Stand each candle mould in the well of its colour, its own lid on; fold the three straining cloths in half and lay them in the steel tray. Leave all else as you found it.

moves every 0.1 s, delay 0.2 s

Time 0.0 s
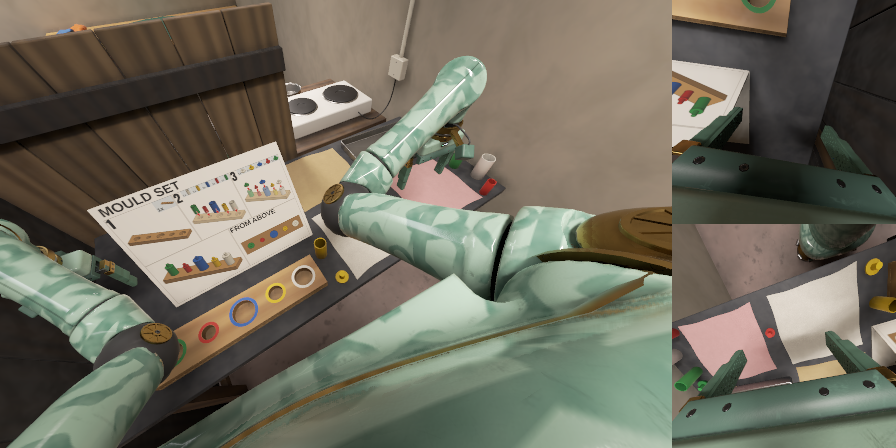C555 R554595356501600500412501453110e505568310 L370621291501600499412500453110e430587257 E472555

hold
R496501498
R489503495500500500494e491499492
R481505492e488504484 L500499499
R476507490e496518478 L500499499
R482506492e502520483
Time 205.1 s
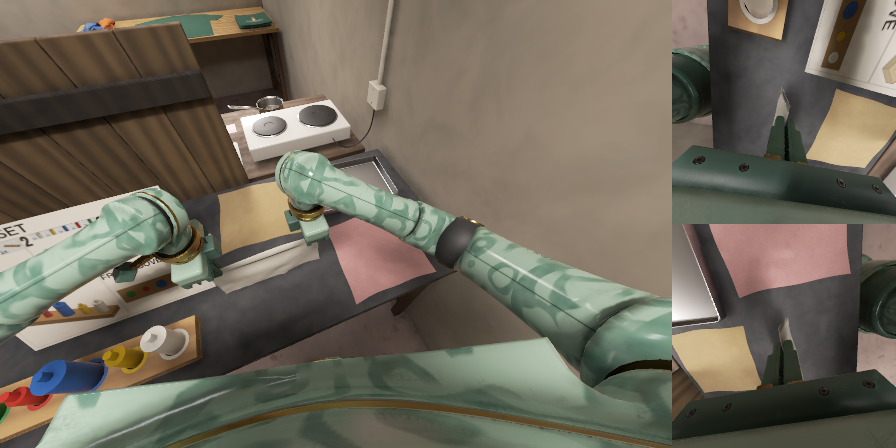C555 R486612322496600508538509408002e554580300 L434612301497600508462492592002e377569255 E494555

hold
hold
hold
hold
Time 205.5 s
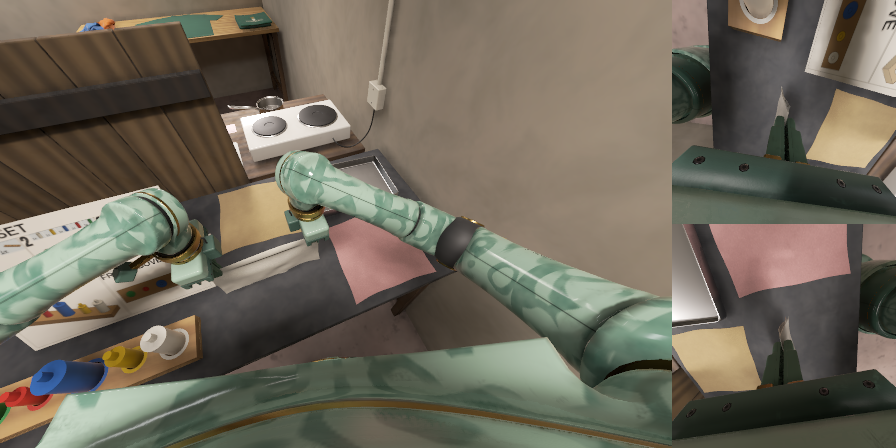C555 R486612322496600508538509408002e554580300 L434612301497600508462492592002e377569255 E494555

hold
hold
hold
hold
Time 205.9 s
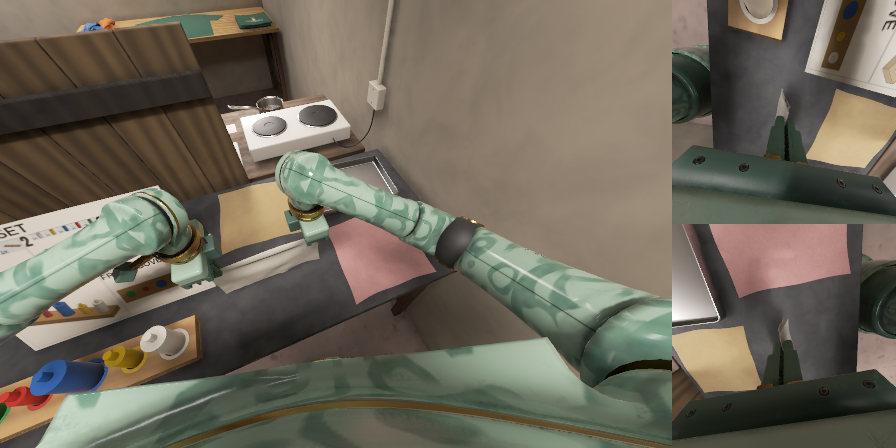C555 R486612322496600508538509408002e554580300 L434612301497600508462492592002e377569255 E494555

hold
R503498503501500500500 L503499504501501502500
R508497508503500500500 L507497509503501502500
R513496515504501501500 L512496516505501502500
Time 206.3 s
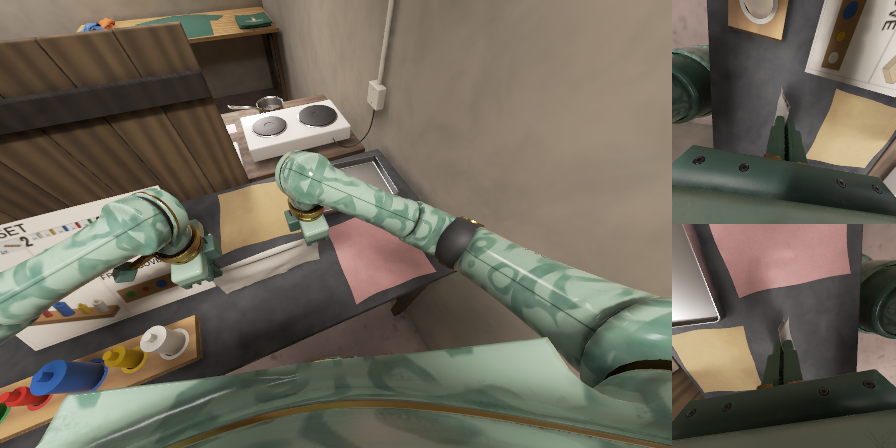C555 R486612322496600508538509408002e554580300 L434612301497600508462492592002e377569255 E494555

R517495519505501502500 L516495521506501503500
R520494523507501503500 L520494525507501503500
R522494527508502503500 L522493529508501503500
R523494528508502503500e518506494 L522494531508502503500
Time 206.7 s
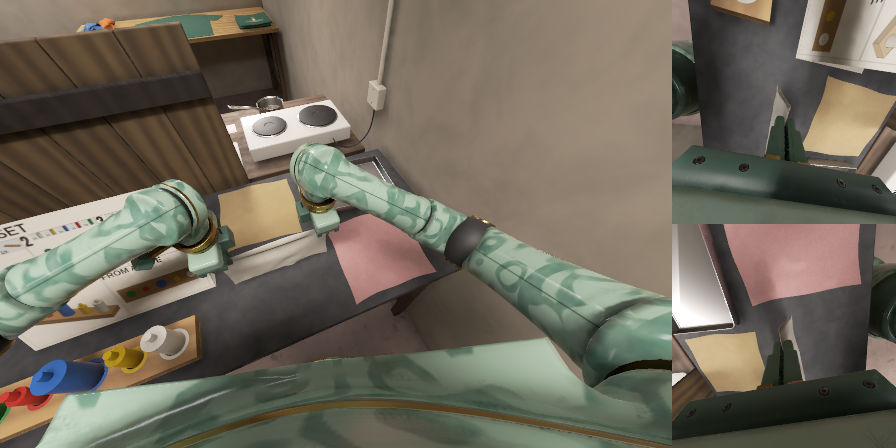C555 R492610329494599514537516408002e558580301 L439610308493599515464484592002e382571261 E494555

R523495528508502503500e517506494 L522494531508502503500
R522496529508501503500e516504495 L521495531508501502500e527510519
R521496530508501503500 L520496532508501502500
R520497531507501502500 L520497532507501502500
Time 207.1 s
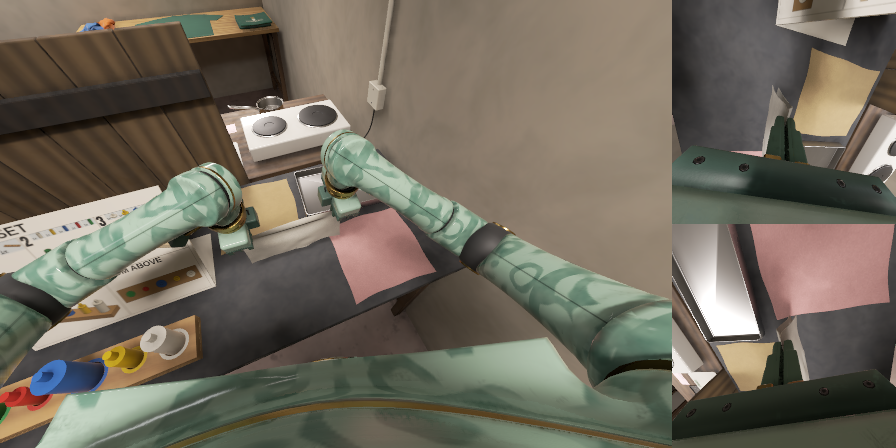C555 R501608341490596525534527410002e566582299 L449608322490596525467473590002e392573272 E494555

R520498531507501502500 L520497533507501502500
R519498532507501502500 L519498533507501502500
R519499532507501502500 L519499533507501502500
R518499532506501502500 L519499533507501502500
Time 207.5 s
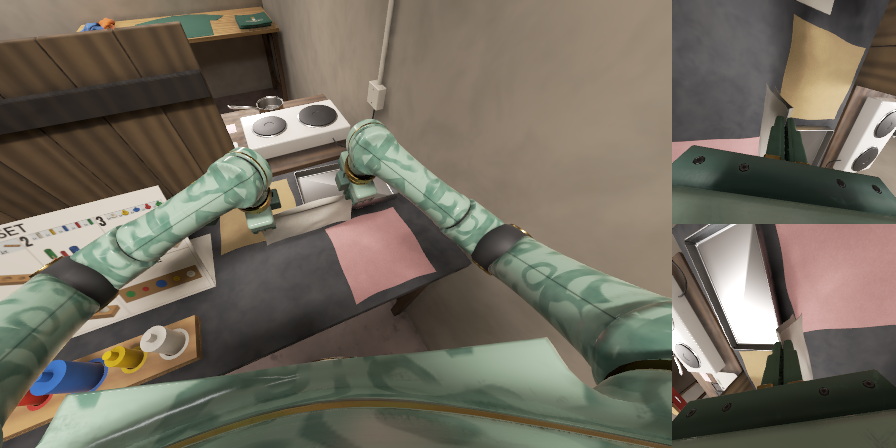C555 R510607354488593535532537413002e572581298 L457607336487593534469463588002e404576280 E494555

R518499532506501502500 L518499533506501502500
R518499532506501503500 L518500533506501501500
R518499532506501503500 L518500533507501501500
R518499532506501502500 L518500534507501502500
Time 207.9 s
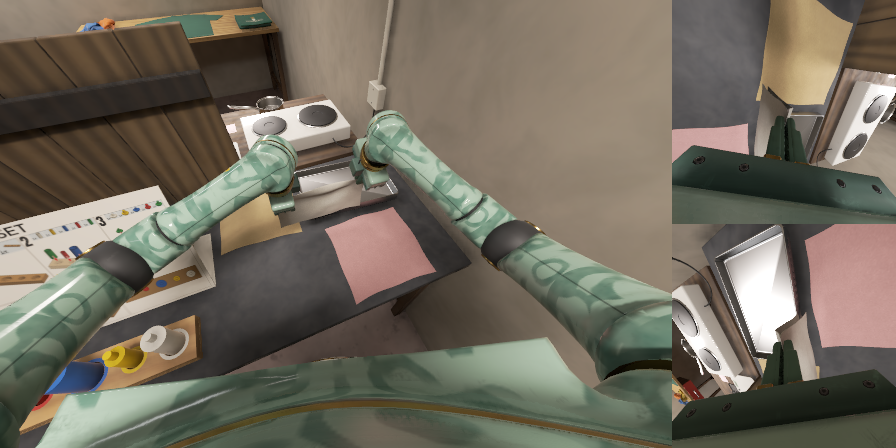C555 R518607368486590542530545415002e576579299 L465607350484590542471455585002e415576286 E494555

R518499532506501502500 L518499534506502502500
R518499532507501502500 L518499533506502501500
R517499531506501502500 L518499532506501501500
R515499526505501502500 L515499528506501501500
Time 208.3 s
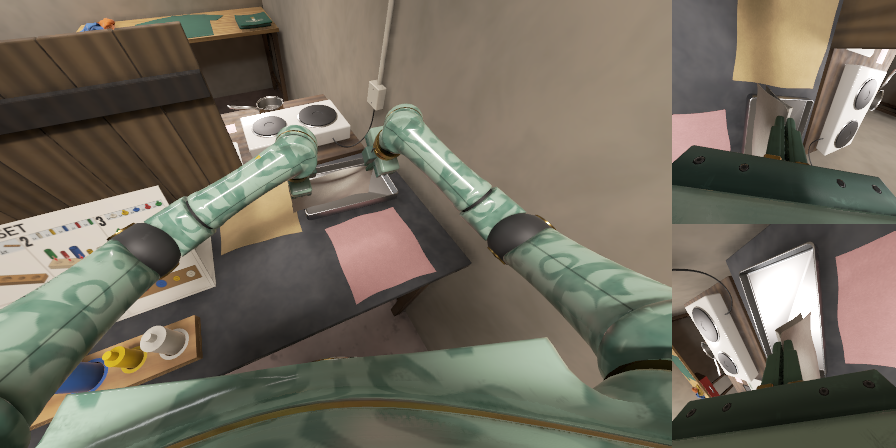C555 R526607382484585549527552419002e578577300 L472607365482585549474448581002e425572292 E494555

R512499521505500501500 L512499522505501501500
R507500514504500501500 L508500515
R504499509 L505499510502500500500
R502499504 L502500504
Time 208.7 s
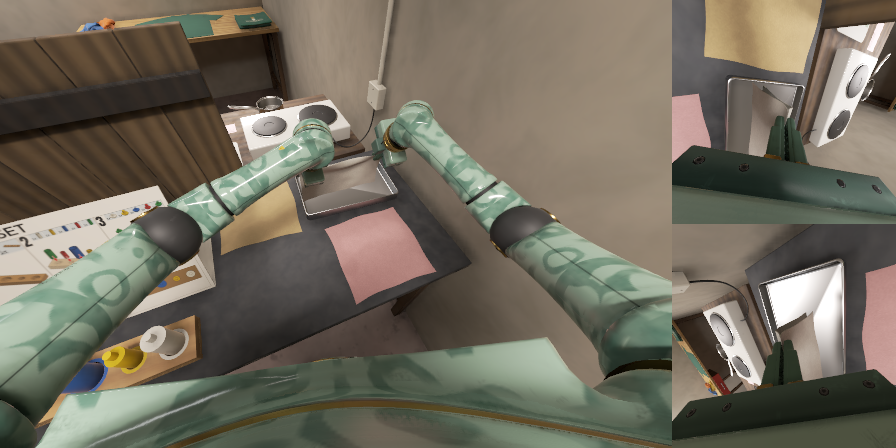C555 R532607393482582555526558423002e579574302 L478607376481582555476442578002e435568296 E494555

hold
L500500499501501500500
hold
hold
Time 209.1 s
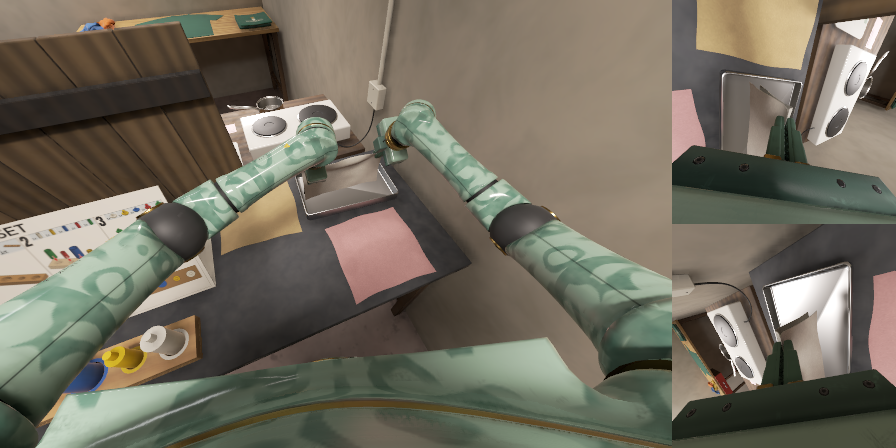C555 R533607395482581556525559423002e578573302 L479607378481581556476441577002e437566297 E494555

hold
hold
B501500500
B505500500
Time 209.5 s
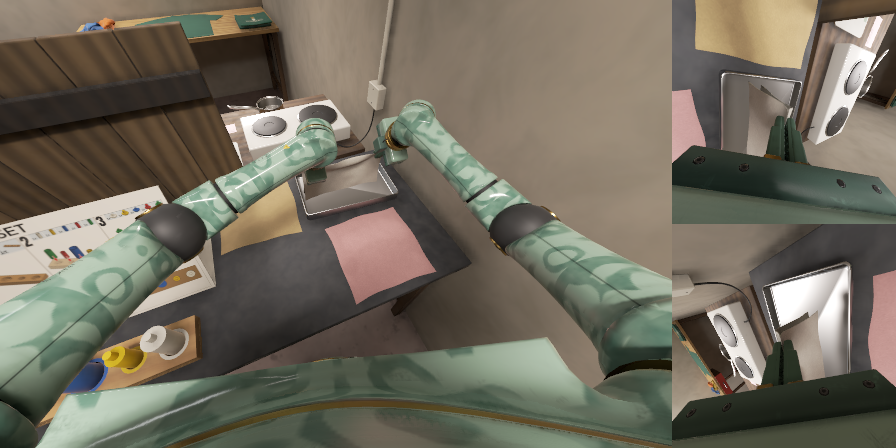C555 R533607395482581556525559423002e578573302 L479607377481581556476441577002e437567297 E494555

B509501499
B513501499
L499500501 B516501499
B519502498
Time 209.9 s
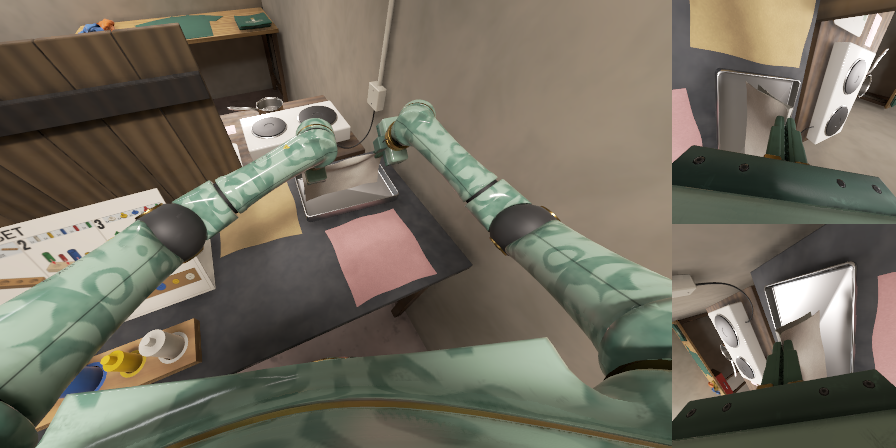C555 R533607395482581556525559423002e578573302 L479607377481581556476441577002e437567296 E494555

B522502498
B523502498
B522502498
B521502498
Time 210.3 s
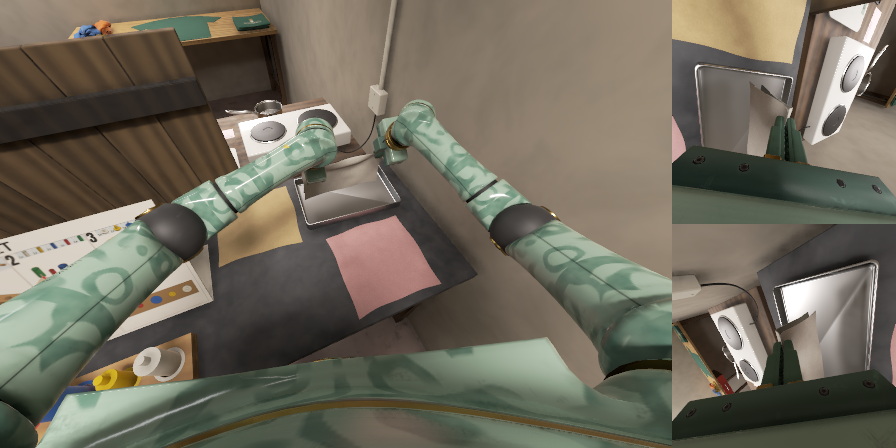C555 R533607395482581556525559423002e579573301 L479607378481581556476441577002e437567296 E494555

B520501499
B518501499
B515501499
B511501499
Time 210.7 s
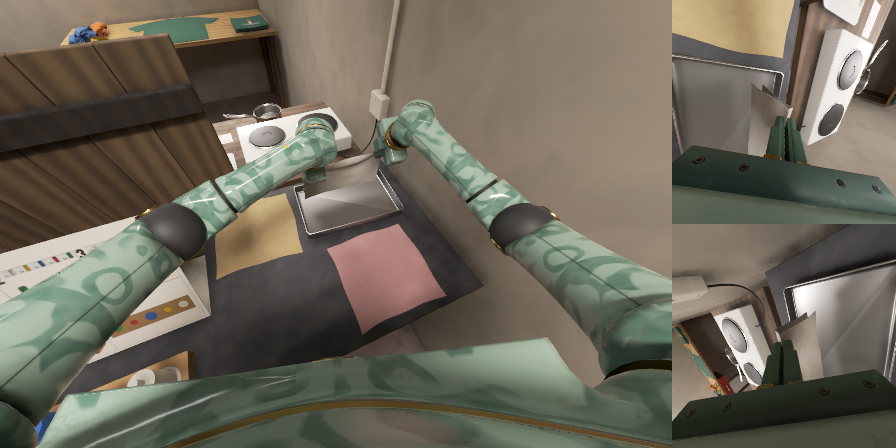C555 R533607395482581556525559423002e579573302 L479607378481581556476441577002e437566296 E494555

B506501499
hold
hold
hold
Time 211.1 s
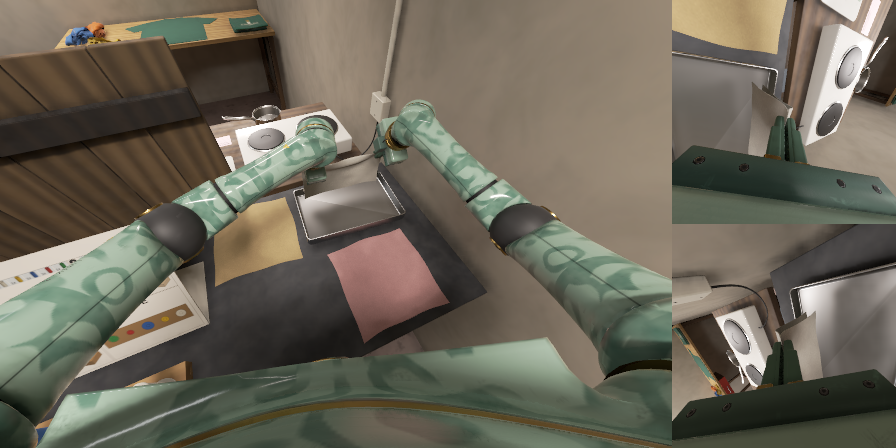C555 R533607395482581556525559423002e578573302 L479607378481581556476441577002e437566296 E494555

hold
hold
hold
hold
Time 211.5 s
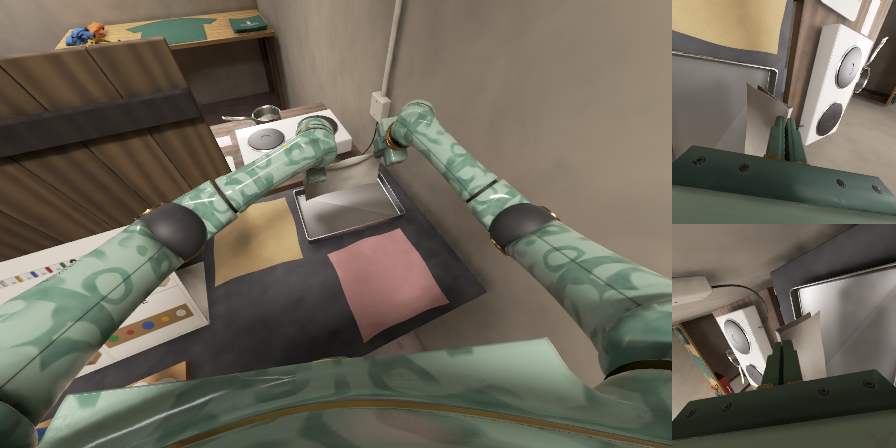C555 R533607395482581556525559423002e578573302 L479607378481581556476441577002e437566297 E494555

hold
hold
hold
hold
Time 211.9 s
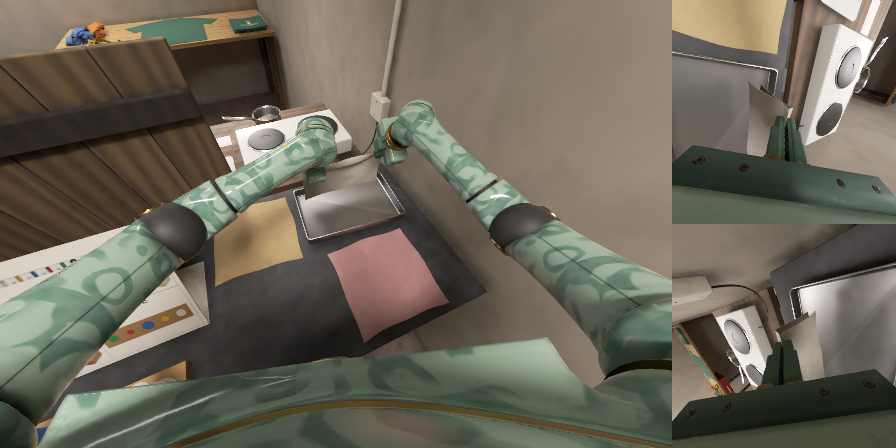C555 R533607395482581556525559423002e578573302 L479607378481581556476441577002e437566297 E494555

hold
hold
hold
hold
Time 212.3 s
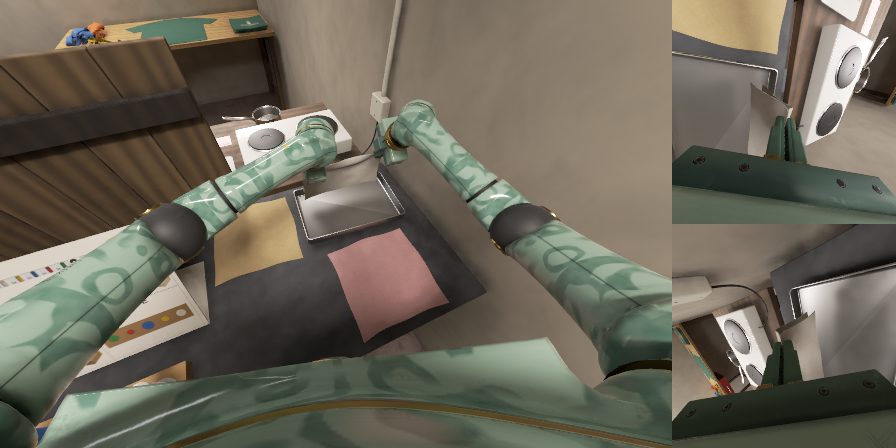C555 R533607395482581556525559423002e578573302 L479607378481581556476441577002e437566297 E494555

hold
hold
hold
hold
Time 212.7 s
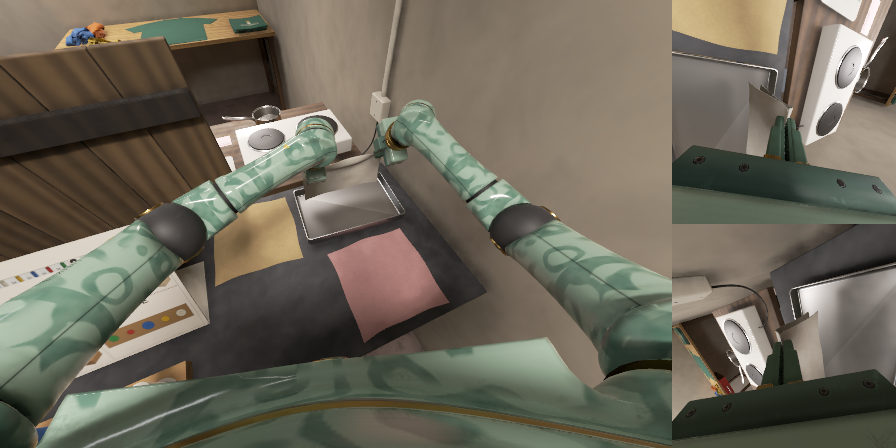C555 R533607395482581556525559423002e578573302 L479607378481581556476441577002e437566297 E494555

hold
hold
hold
R499501502501500500500 L500502502
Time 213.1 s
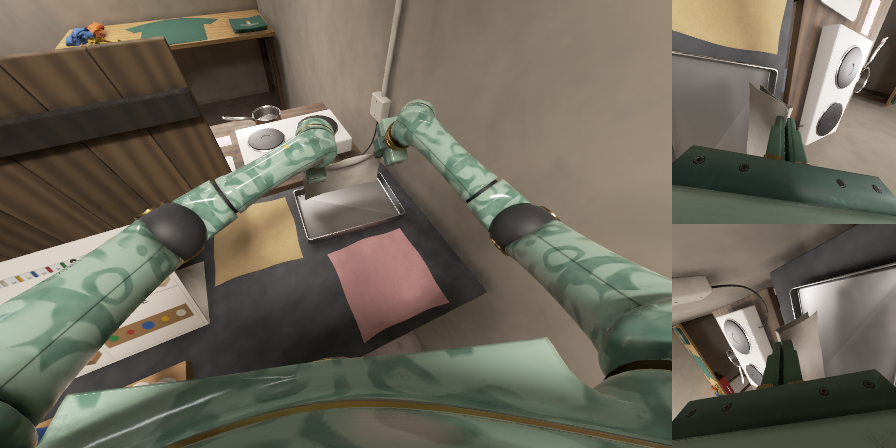C555 R533607395482581556525559423002e578573302 L479607378481581556476441577002e437566297 E494555

R499504504 L499504504501500499500
R498508507502500501500 L498507508502500500500
R497510510503500501500 L496511510503499500500
R496513513503500501500 L497513512503500501500
R496515513504501501500 L497515513503500501500
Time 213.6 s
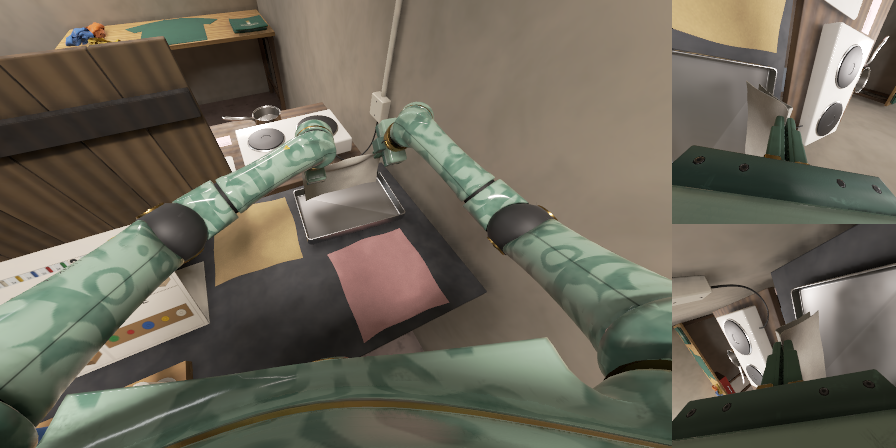C555 R532609397482580557525560424002e577573303 L479609380482580557476440576002e438566297 E494555

R497517511 L497517511503500501500
R499519507503500501500 L498518507503500500500
R500518499 L501518499
R503518491500500500500 L503518492500501500500
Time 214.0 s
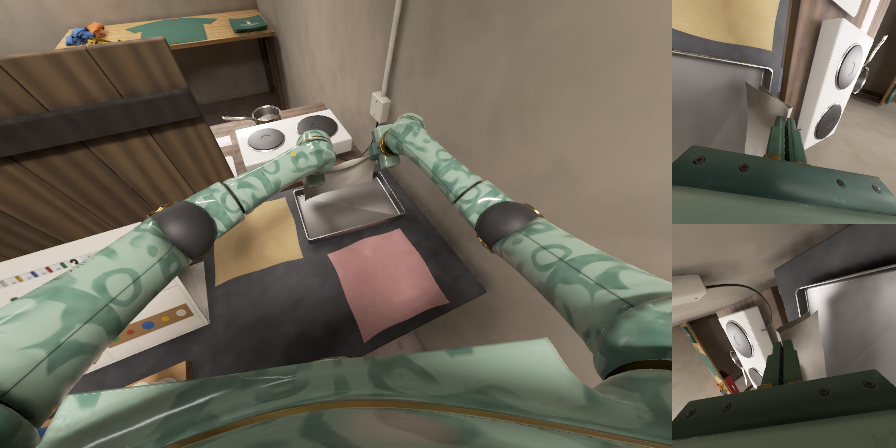C555 R531616402481578560524563426002e572574304 L477616385480578560476437574002e441566297 E494555

R505516486498500499500 L504516486498500500500
R505514483498500499500 L505514483498500499500
R505513482498500499500 L505513482498500499500
R506513482497500499500 L505512482498500499500
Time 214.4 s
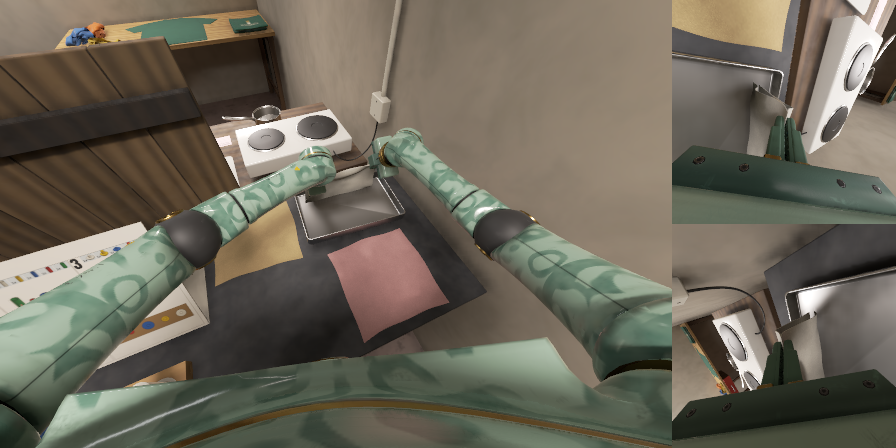C555 R532623400481578560524563426002e573577302 L478623383481578560476437574002e442569295 E494555

R506513482497500500500 L505513482497500499500
R506513482497500500500 L506513482497500499500
R505513482497500499500 L506513482497500500500
R505513483497500499500 L506513483497500500500
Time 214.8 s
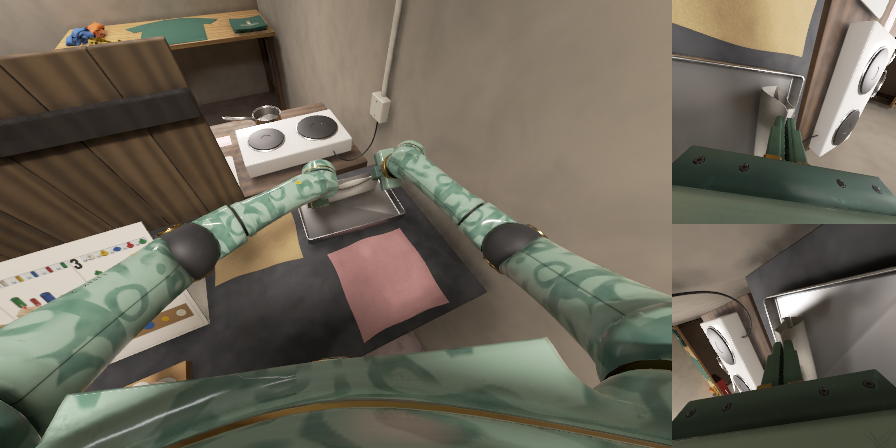C555 R534629392482580557524560424002e578581297 L481629375482580557475440576002e440574292 E494555

R505514483498500499500 L505514483497500499500e498506496
R505515484498500499500 L505514483498500499500
R505515484497500499500 L505515484497500499500
R505515484497500499500 L505515484497500499500
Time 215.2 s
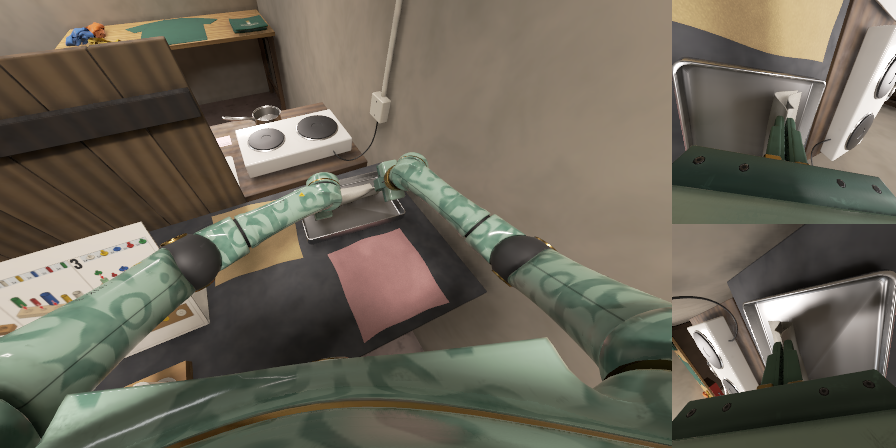C555 R536635385483582554525557422002e581584293 L483635368483582554475443579002e440578290 E494555

R505515485497500499500 L505515485497500499500
R504516485497500500500 L504515485497500499500
R504513487497500500500 L504513487497500499500
R503510489 L503511489
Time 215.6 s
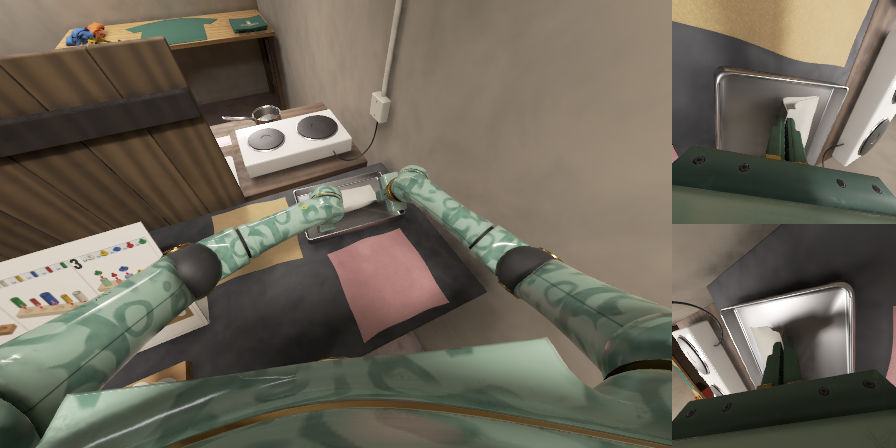C555 R539642378484585551526553419002e584587289 L485642361484585550474447581002e440581287 E494555

R502506493498500499500 L503507493
R502504496 L502504495499500500500
R501502498
hold
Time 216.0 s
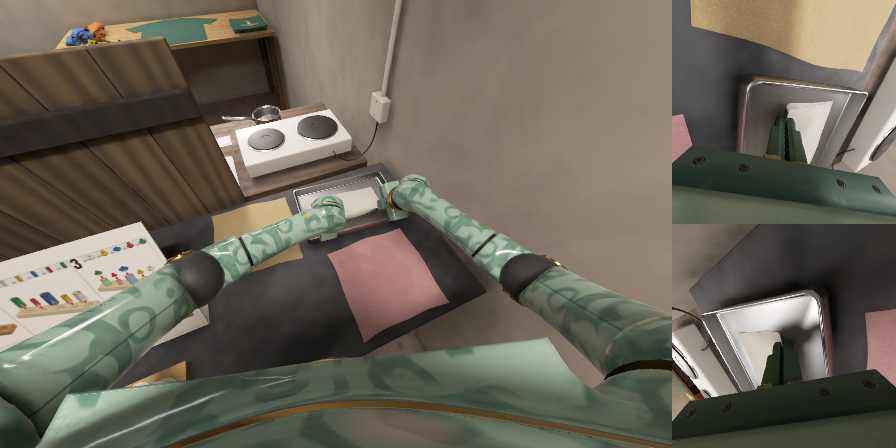C555 R540646374485586548526550418002e585588287 L486647357484586548474449582002e440583285 E494555

R500500499
hold
R500500500500500500520 L500500500500500500520
hold
hold
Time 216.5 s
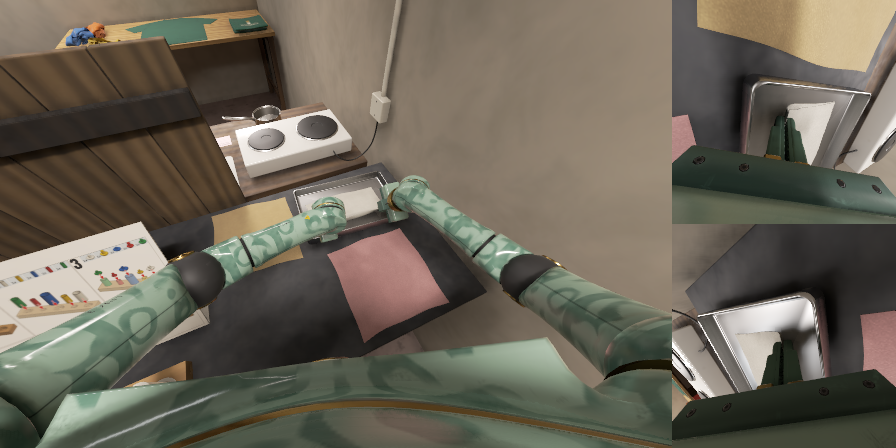C555 R540647373485587547527550417002e585588286 L487647356484587547474450583002e441583285 E494555

hold
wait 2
R500498499 L500498499
R500495497 L500495497500500499500
R502491495 L501491495
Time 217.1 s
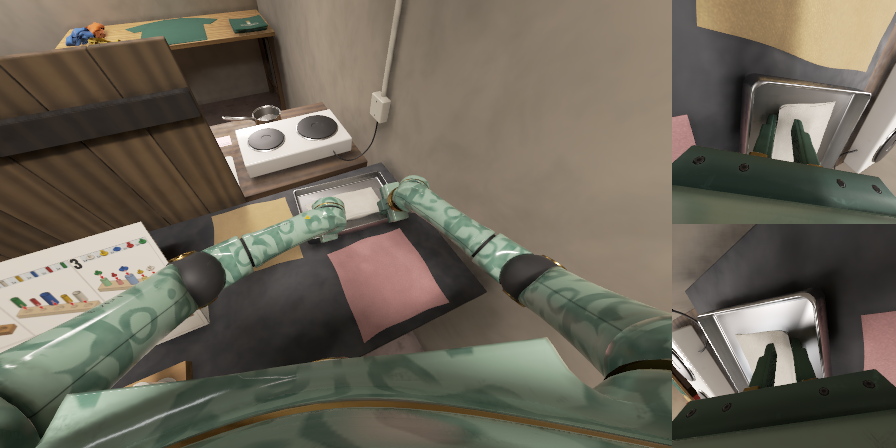C555 R540647373485587547527550417022e585588286 L487647356484587547474450583022e441583285 E494555

R503486492499500500500 L502485492499500500500
R504481489498500499500 L503481489498500499500
R505478486495499498500 L505478485495499499500
R506479485492498498500 L508479482492498498500
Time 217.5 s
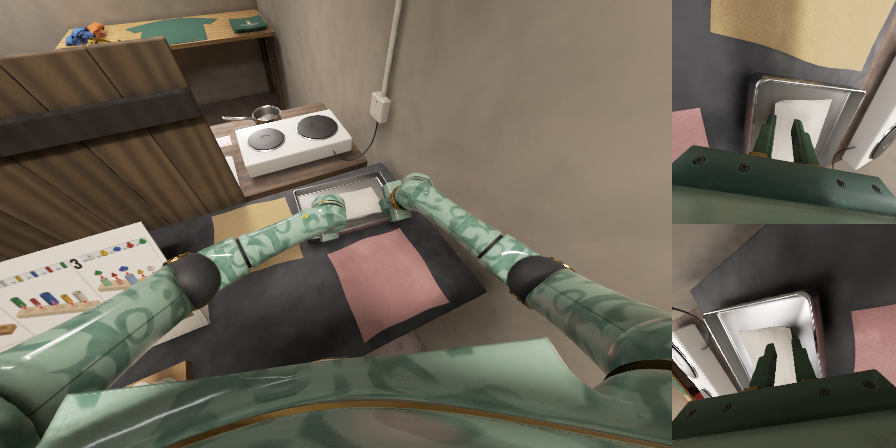C555 R541643371485587547527549417022e588588285 L488642354485587547473451583022e439584285 E494555

R508486487489497497500 L511486482489497496500
R509494490487496495507 L512493482487496495507
R508498492486495494500 L512498483486496495500e511497503
R507500491485495494512 L512500484485496495512
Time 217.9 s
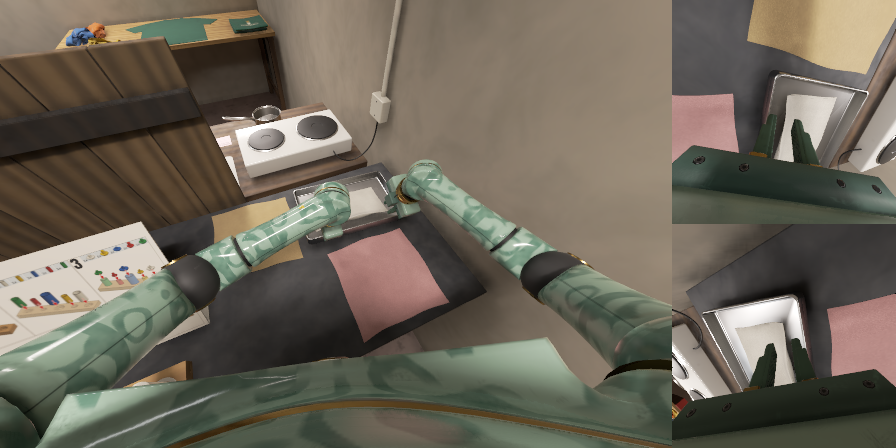C555 R544635365487593535531537413022e592585286 L491635347489593535468463587022e439585284 E494555

R508500491485495494500 L512499484485496495500
R508499492486495494508 L511499484486495495508
R506499493488496495500 L509500487489496495500
R504499494491497496508 L508500489491497495508
